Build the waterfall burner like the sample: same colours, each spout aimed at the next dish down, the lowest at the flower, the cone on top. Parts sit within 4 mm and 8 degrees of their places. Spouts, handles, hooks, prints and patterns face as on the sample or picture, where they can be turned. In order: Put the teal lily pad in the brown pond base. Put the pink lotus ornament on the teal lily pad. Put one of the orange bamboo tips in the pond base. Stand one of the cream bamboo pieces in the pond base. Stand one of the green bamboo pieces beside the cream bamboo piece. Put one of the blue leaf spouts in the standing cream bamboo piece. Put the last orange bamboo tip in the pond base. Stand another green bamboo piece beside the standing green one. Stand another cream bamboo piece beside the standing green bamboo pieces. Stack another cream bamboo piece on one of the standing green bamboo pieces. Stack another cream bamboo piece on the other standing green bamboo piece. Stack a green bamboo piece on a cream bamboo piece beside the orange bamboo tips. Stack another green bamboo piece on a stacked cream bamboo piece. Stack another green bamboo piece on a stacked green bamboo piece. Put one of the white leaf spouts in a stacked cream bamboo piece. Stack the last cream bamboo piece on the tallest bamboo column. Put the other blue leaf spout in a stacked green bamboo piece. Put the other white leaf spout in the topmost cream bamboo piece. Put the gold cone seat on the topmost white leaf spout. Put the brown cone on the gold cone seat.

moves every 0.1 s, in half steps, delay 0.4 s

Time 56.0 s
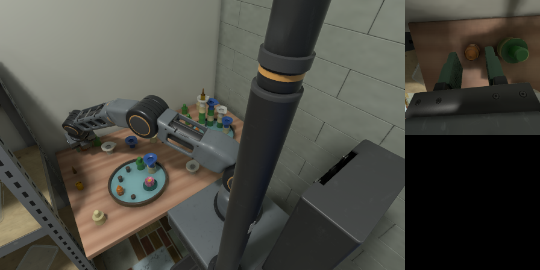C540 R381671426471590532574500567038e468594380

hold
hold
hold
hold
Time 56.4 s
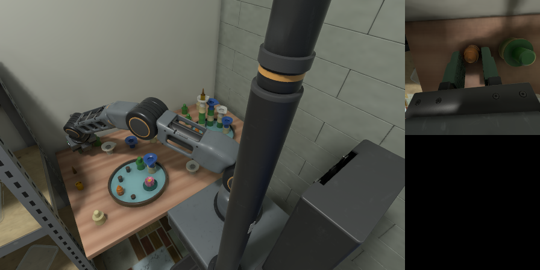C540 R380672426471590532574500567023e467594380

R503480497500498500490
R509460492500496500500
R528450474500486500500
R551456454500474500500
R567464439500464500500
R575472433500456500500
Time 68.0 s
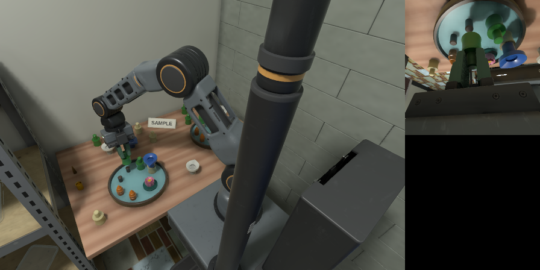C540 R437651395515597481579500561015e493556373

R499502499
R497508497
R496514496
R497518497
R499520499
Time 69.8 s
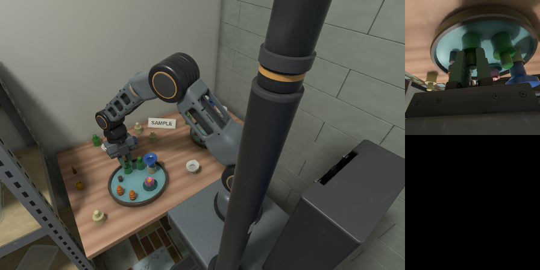C540 R436662394515597481579500561015e488560375

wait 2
R500480500
R501460501500500500506
R508452518501500501500
R515460540503500503500
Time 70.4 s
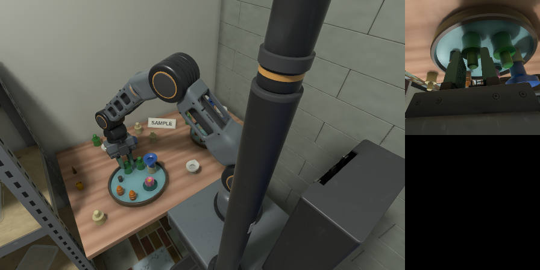C540 R436661394515597481579500561026e488560375

R524478569506500505500
R530494590510500506500
R535506603513502509500
R535512606515500510500
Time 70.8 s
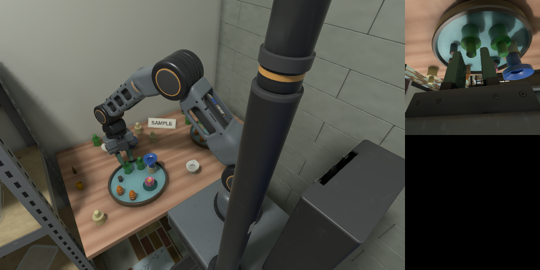C540 R437654396514597481579500561026e492556375

R535514603513500509500
R535516603513500509500
R533516596513500509500
R529516585512500508500
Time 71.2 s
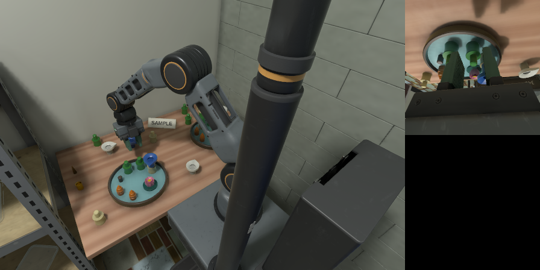C540 R443653415508599488580501560032e497556381

R521514564507500504500
R515512543504500501500
R508508521
R502502507501500501500
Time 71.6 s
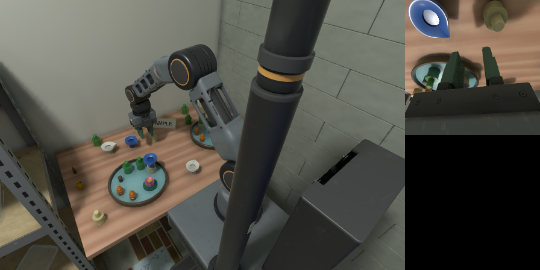C540 R450656436501600497580501560032e500559389

hold
hold
R499508499
R497516497
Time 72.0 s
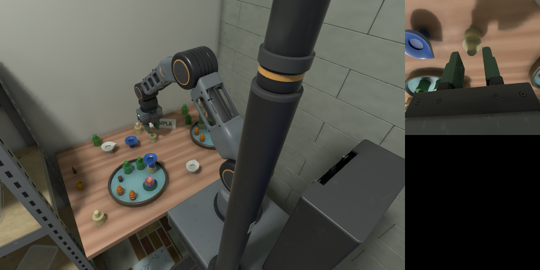C540 R453658444500600500580500560032e500561392

R499522499
R500524500
R500524500
R500522500500500500477
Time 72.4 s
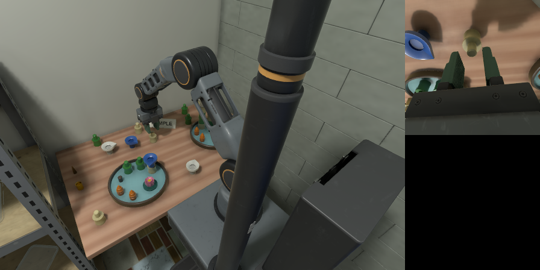C540 R452659444500600500580500560032e499561393

R500516500
R500510500
hold
hold
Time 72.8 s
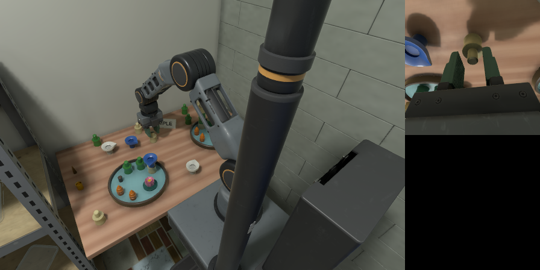C540 R452664444500600500580500560032e498564394

R500500500
hold
hold
hold
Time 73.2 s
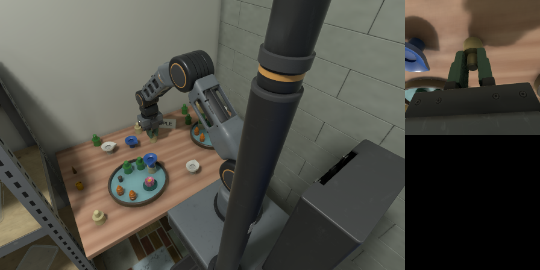C540 R452666444500600500580500560015e498564394

R500480497
R498458490
R488442465500496500500
R479440439500492500500
R472450420500488500500
R469462411500486500500
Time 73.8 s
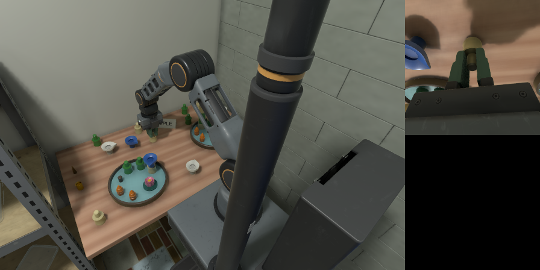C540 R452662443500600500580500560015e499562393

R467470404500486500500
R465474400500484500500
R466476403499484499500
R466478403499482499500
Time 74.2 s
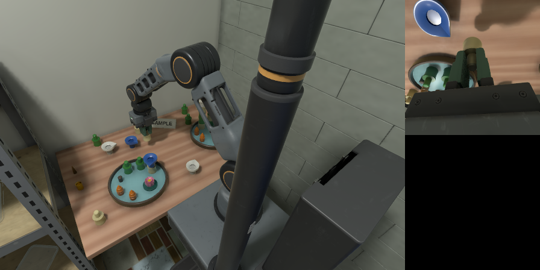C540 R447652428500600500575500566015e501554382

R466476403499482501500
R467476401499484501500
R469482408500486500500
R472494420500488500500
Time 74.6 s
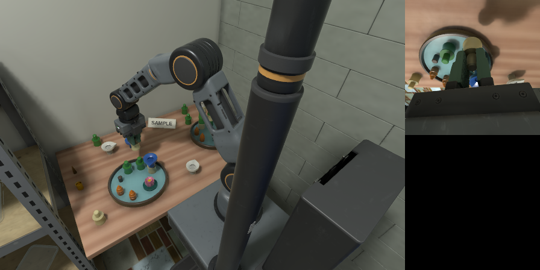C540 R440647407500600500567499575015e501550372

R479520439497490500500
R486544461497492500500
R492552482500494500500
R495542493500496500500
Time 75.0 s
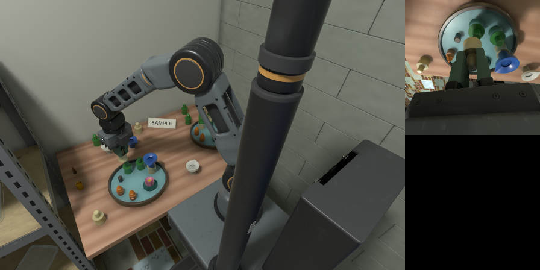C540 R434643388500600501558499581015e501548364

R500522497
hold
hold
hold
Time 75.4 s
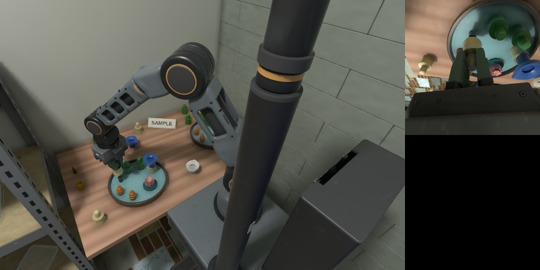C540 R432652382500600500554500584015e496550363

R500510503
R502522504
R501528501
R500526500
R500526500
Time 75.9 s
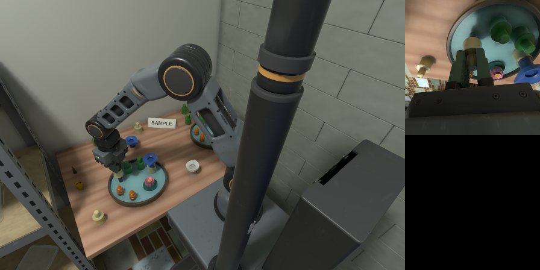C540 R432653382500600500554500584015e495551364

R500526500
R500520500
R500512500
R500506500
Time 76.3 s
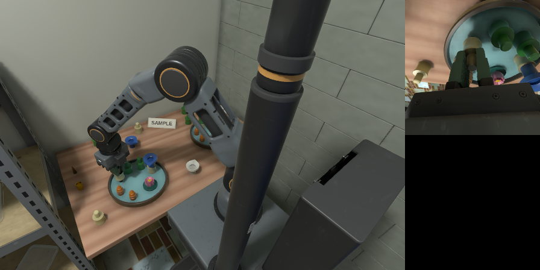C540 R432659383500600500554500584015e492553365

hold
hold
R499502501500500500511
R499500501
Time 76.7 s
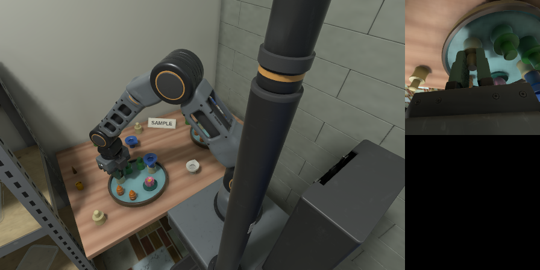C540 R432663383500600500554500584015e491554365

hold
hold
R500500500
hold
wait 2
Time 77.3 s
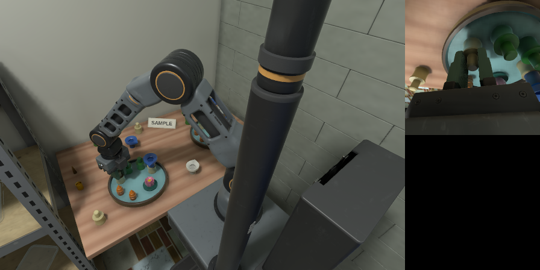C540 R432663383500600500554500584026e491554365

R501476501
R501454499500500500506
R499438486
R494440468
R486468440
R482498415
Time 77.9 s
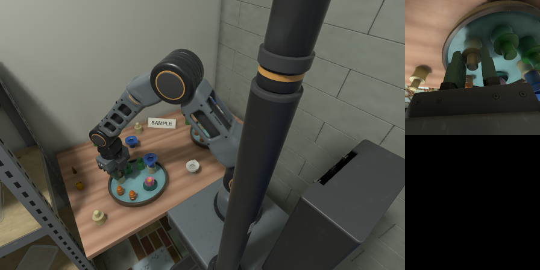C540 R432659383500600500554500584026e494552364

R478518401
R478524395
R480526399
R482526409
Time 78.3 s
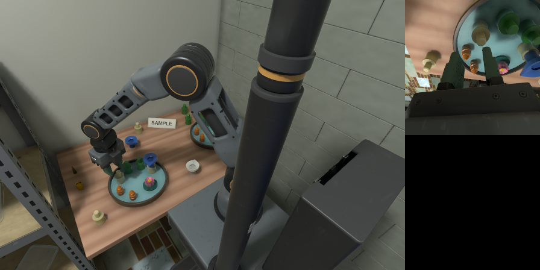C540 R431650374500600500554500584032e496550359

R486522431
R492516455
R496510478
hold
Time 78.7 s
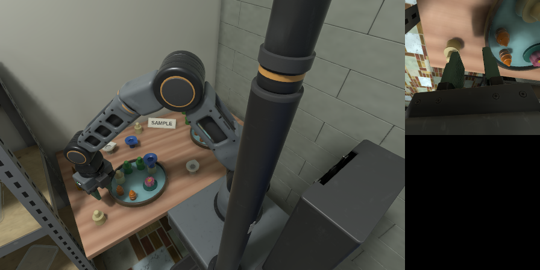C540 R426655353500600500554500584032e491552351

R500500500
hold
hold
hold
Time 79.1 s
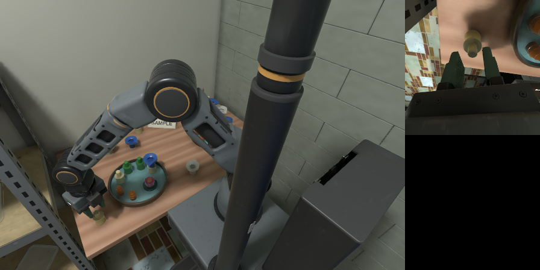C540 R425658344500600500554500584032e489554348

R503504500
R504510501
R504520501
R501524501
R500528500
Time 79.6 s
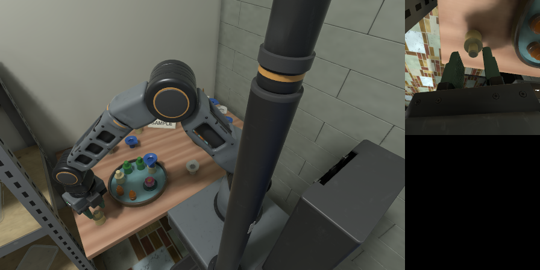C540 R425658344500600500554500584032e490554348

R500526500500500500477
R500518500
R500510500
hold
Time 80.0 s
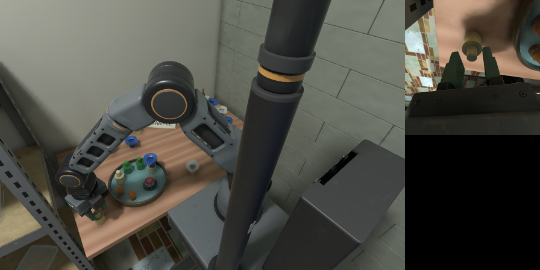C540 R426662345500600500554500584032e487556348

hold
hold
hold
hold
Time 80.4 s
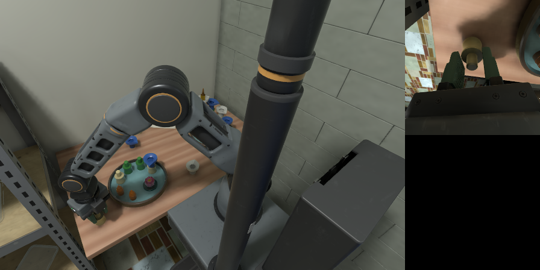C540 R426666345500600500554500584022e486557348

hold
R500480500
R503456503
R507432514500498500500
R513420530500496500500
R522426554500494500500
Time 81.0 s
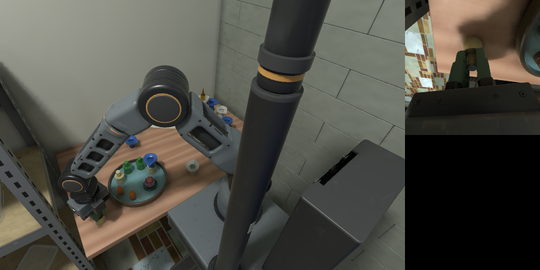C540 R426666345500600500554500584015e487556348

R532444576500494500500
R538468590500492500500
R540484597501490499500
R542492598501490499500
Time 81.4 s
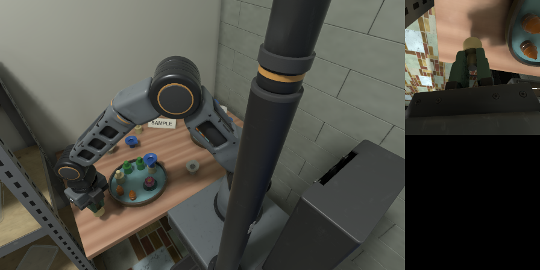C540 R427652349500600500553500585015e496549351

R542496598501490499500
R542496598500490500500
R543498599500492500500
R538498593501494499500
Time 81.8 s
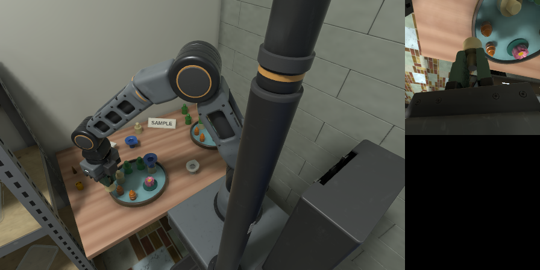C540 R435645367500600500547500588015e503546357

R535500584503494500500
R525502562
R518506543500498500500
R508504521
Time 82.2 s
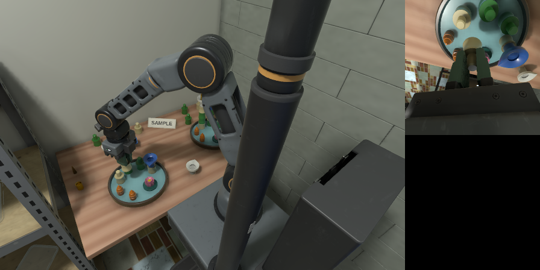C540 R443645388500600499541501591015e507545364

hold
hold
hold
R497512500
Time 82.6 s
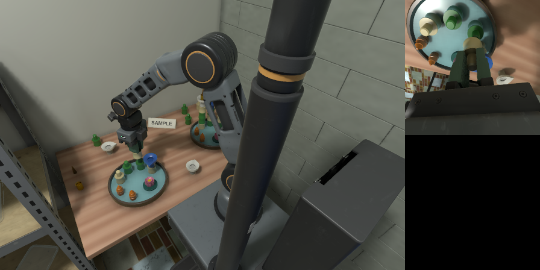C540 R448645400500600499539501592015e508545367

R497522500
R497528500
R500526500
R500526500
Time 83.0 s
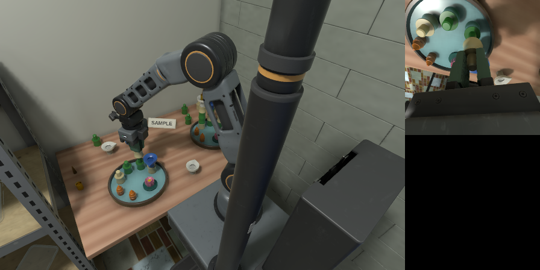C540 R448646400500600500539500592015e508545367

R500526500
R500520500
R500514500
hold
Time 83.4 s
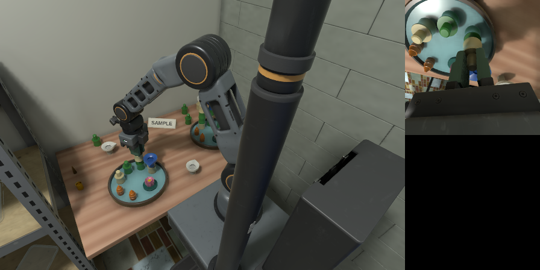C540 R448652400500600500539500592015e504547369

hold
R500502500500500500511
R500500500
R500498500
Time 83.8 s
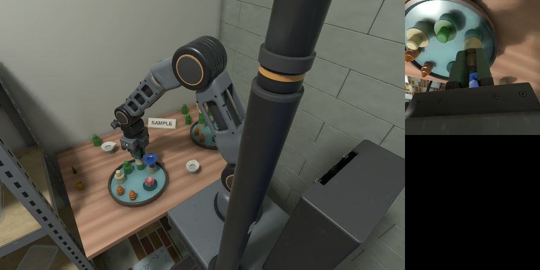C540 R448655400500600500539500592015e503548370

hold
hold
hold
hold
hold
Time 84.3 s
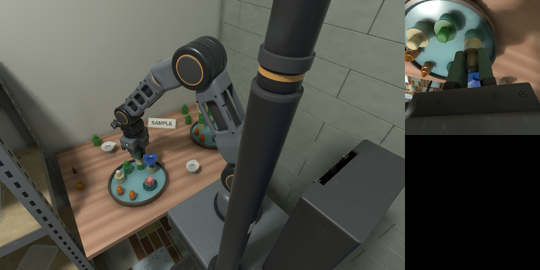C540 R448654400500600500539500592026e503548370

R500478500
R500454503500500500506
R498440514500502500500
R493442532501506499500
R485470559501514499500
R481502582500520500500
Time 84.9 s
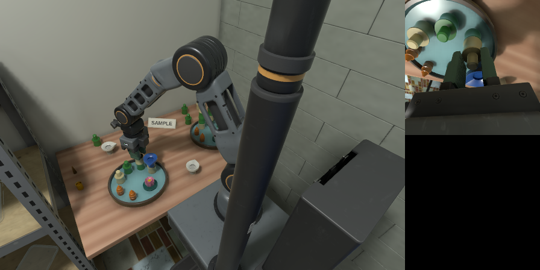C540 R447651400500600500539500592026e505547369

R476524599500524500500
R475530604500528500500
R475532604500530500500
R474532605501532501500
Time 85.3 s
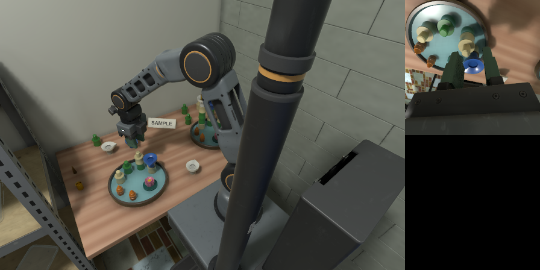C540 R445643408500600500545500589032e505548372

R473532607501532501500
R475530604501528501500
R478530598500524500500
R479530591500520500500
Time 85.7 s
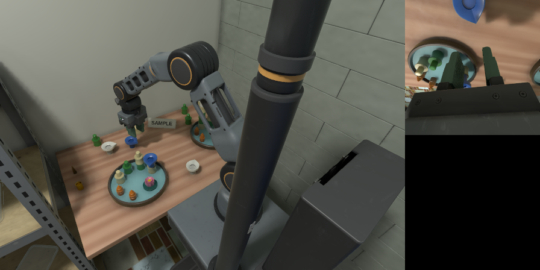C540 R440649430500600499562500578032e496559385

R483526568501514501500
R489522543501508501500
R494512522501504501500
hold
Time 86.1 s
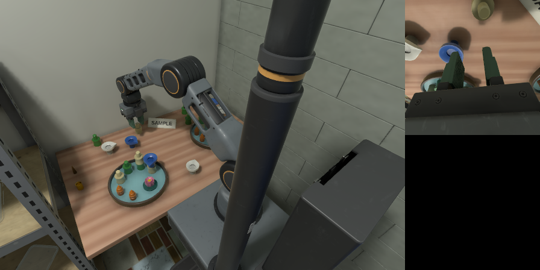C540 R434655451500600499576500565032e490575398

hold
hold
hold
R497508500
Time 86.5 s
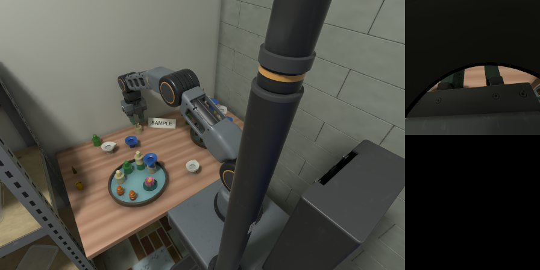C540 R432658459500600500580500560032e488581402

R496516499
R496522499
R497522500
R500522500
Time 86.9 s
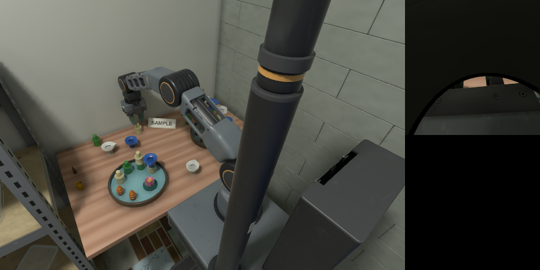C540 R432659459500600500580500560032e488582402

R500522500500500500477
R500516500
R500510500
hold
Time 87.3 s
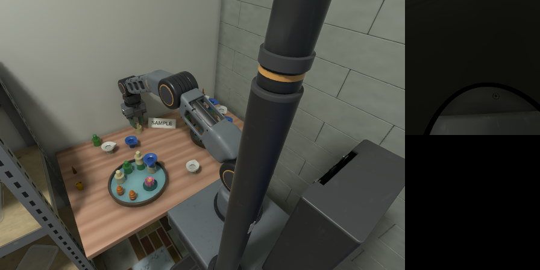C540 R432664459500600500580500560032e487584402

hold
hold
hold
hold
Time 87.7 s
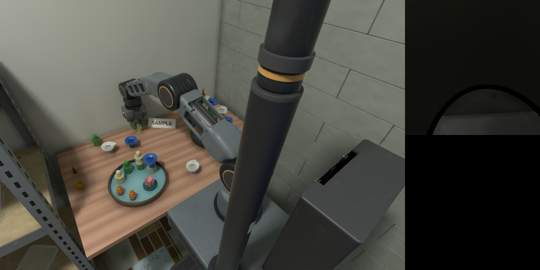C540 R432666459500600500580500560022e487585403

hold
R501480499
R501456493
R503436473
R504430447
R504440420
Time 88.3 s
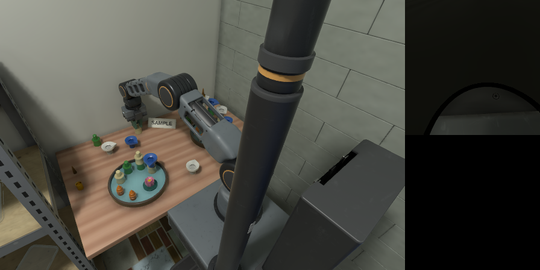C540 R432666459500600500580500560015e487584402

R505460406
R506476396
R506482396
R506486393
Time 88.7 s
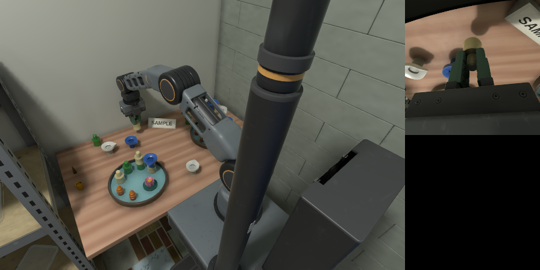C540 R432653451499600500580500560015e490571395

R506488393
R506488393
R506486393
R505488400
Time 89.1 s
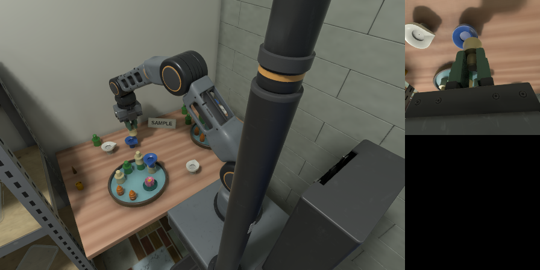C540 R434648430500600500580500560015e495558383

R504492410
R504498432
R503500454
R500502479
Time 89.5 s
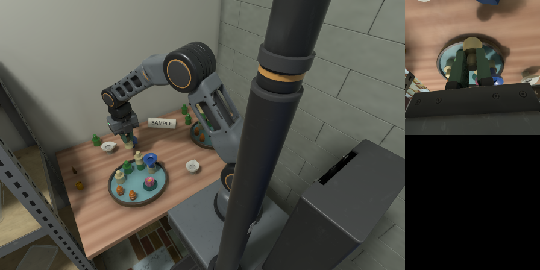C540 R435646408500600500580500560015e499551371

hold
R500500500
R501498501
R501500501
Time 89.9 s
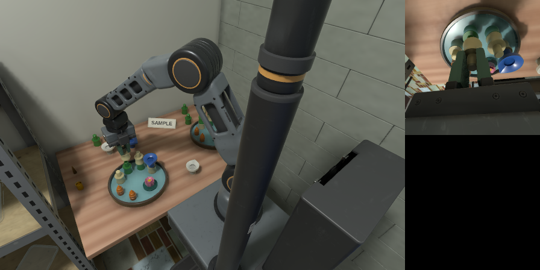C540 R436645395500600500580500560015e501548367

R500508500
R500520500
R500526500
R500526500
R500526500
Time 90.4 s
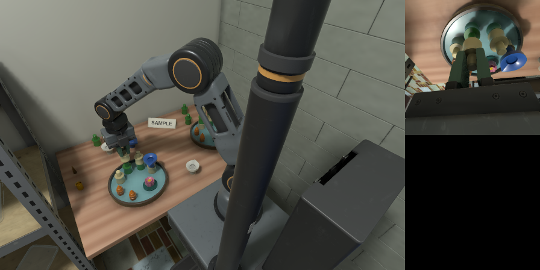C540 R436646395500600500580500560015e501549367

R500526500
R500520500
R500512500
hold
